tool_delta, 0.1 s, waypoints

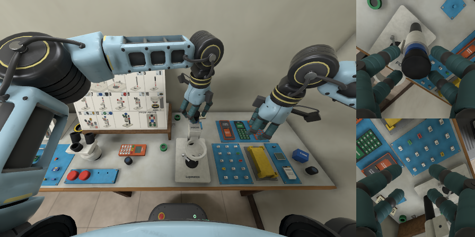R 268 338 234, 0 100 0, -51 0 -86, 32, tips 19 -24 131, 19 24 131, -19 24 131, -19 -24 131. L 63 331 298, 1 100 -1, 77 0 64, 36, tips 19 26 131, 19 -26 131, -19 -26 131, -19 26 131. Base. Head 0 50. Camera 1369, 0 77 64, 100 0 0

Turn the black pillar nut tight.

R500500500499499500499t500500500i500499500m500500500r500501500 L500497500499501405501i500500500m500499500r500500500 B500499500 E499500
